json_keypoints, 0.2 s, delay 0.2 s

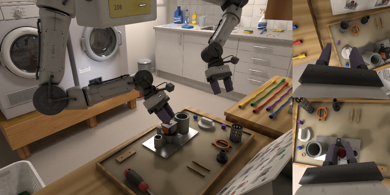R 304 -36 143, 62 17 -77, 26 -96 0, 25. L 387 231 191, 55 -25 -80, -42 -91 0, 52. Base. Camera 761 -579 570, -65 62 -43, 70 71 -4
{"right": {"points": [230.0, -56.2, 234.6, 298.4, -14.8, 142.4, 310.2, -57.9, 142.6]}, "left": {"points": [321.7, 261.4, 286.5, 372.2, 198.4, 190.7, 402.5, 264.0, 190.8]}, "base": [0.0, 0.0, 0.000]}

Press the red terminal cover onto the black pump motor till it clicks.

{"right": {"points": [224.1, -30.0, 229.9, 296.0, -0.8, 137.8, 301.1, -20.1, 137.9]}, "left": {"points": [321.7, 261.3, 286.6, 372.2, 198.3, 190.8, 402.6, 263.8, 190.9]}, "base": [0.0, 0.1, 0.000]}
